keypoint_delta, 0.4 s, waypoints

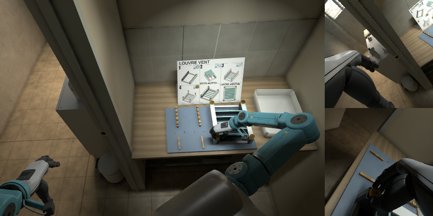R 271 1122 576, 0 100 0, -99 0 17, 18, tips 15 30 124, 22 63 125, 4 63 125. L -333 616 177, 1 100 0, 18 0 -98, 96, tips 15 12 123, 21 -106 124, 4 -106 125. Base. Camera 1216, -3 82 57, 100 4 0

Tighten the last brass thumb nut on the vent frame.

R500500501477500492520500508t504532487i499478492m500490496 L501500500498500500497500500 B500500500
